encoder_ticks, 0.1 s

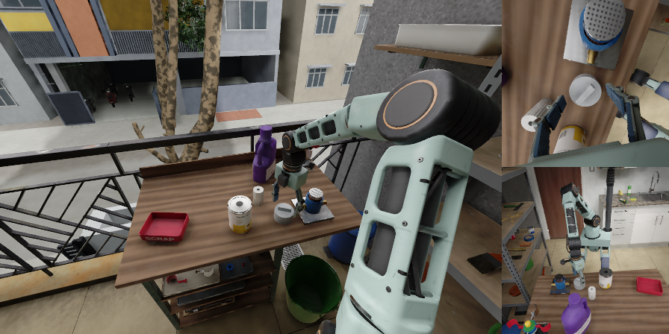R joints 35 36 41 103 -29 52 -111, 518 -37 72, 0 1 -100, -78 -63 0, 93. Torso joints 233. Base. Camera 7 130 642, 80 -5 -60, -6 -100 0
2450,2457,2512,3217,1723,2641,787,93,233,0,0,2048

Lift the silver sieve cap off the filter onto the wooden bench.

2496,2437,2552,3184,1738,2700,672,74,233,0,0,2048
